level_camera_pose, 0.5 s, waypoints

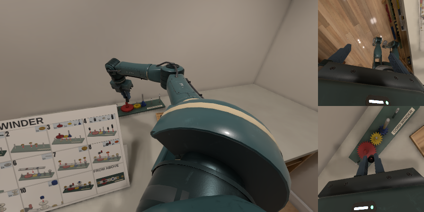R -196 367 643, 9 95 29, 94 1 -33, 19. L -374 154 -242, 0 100 0, 41 0 91, 110. Base. Head -66 34. Camera 492, 0 56 83, 100 0 0
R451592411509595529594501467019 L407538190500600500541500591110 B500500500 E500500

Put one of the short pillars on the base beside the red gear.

R433596411510595530594501467009
